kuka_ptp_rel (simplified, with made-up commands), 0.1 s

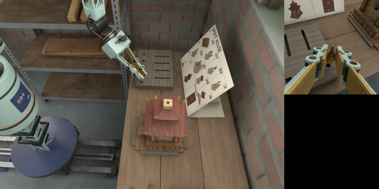R joints -31 52 129 60 -49 1, 744 169 103, 65 -37 -67, -50 -87 0, 19. Torso joints 202. Camera 812 -578 941, -5 59 -81, 100 6 -2

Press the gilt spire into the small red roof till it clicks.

PTP_REL {A1 1.30, A2 -1.72, A3 0.12, A4 -0.03, A5 0.83, A6 -1.87}
GRIP(0.0)
